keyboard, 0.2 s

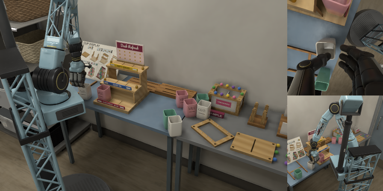R -478 878 1634, 0 100 0, -29 0 -96, 24, tips 0 -25 175, 30 23 178, 0 23 178, -30 23 178. Base. Camera 1020, -2 52 85, 100 3 0

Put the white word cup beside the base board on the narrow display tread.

> f2
